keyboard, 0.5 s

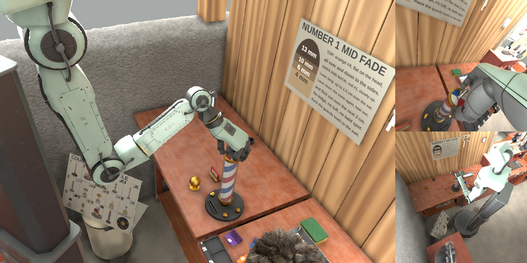R 162 784 821, 5 99 13, 91 1 -42, 35, tips 20 18 148, 20 91 150, 8 53 79, -13 51 71. Base. Camera 1836, 3 64 77, 100 -5 0

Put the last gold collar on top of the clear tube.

> z11 thumb -1 -12 1 index -1 14 1 middle 0 -1 4 ring 0 -2 4
